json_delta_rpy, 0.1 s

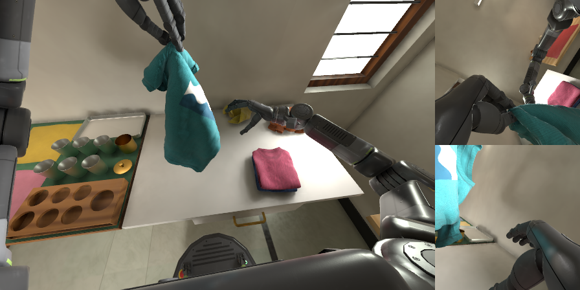R 513 -147 1002, 9 75 -65, 62 47 63, 90, tips 15 -6 124, 21 99 126, 4 99 125, -12 100 122, -28 100 105. L 430 23 1291, 19 -43 -88, 35 87 -34, 0, tips 17 -40 125, 23 -54 127, 4 -48 125, -12 -47 121, -28 -49 109. Base. Head -8 48. Camera 90 -12 1380, 63 -9 -77, -14 -99 0

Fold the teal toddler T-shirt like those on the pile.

{"right": {"position": {"x": -0.9, "y": 3.0, "z": -1.0}, "rotation": {"roll": 1.2, "pitch": 2.9, "yaw": -1.4}}}
